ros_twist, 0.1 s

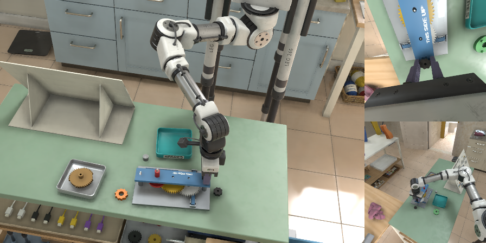R 759 -61 941, 0 0 -100, -98 -20 0, 26. Base. Camera 1568 -23 2008, -69 -11 -72, -22 97 6

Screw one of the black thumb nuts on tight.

twist: {linear: {x: 0.000, y: 0.000, z: 0.000}, angular: {x: -0.01, y: -0.02, z: -2.11}}
gripper: {position: 0.000}
cmd_vel: {linear: {x: 0.000, y: 0.000}, angular: {z: 0.00}}
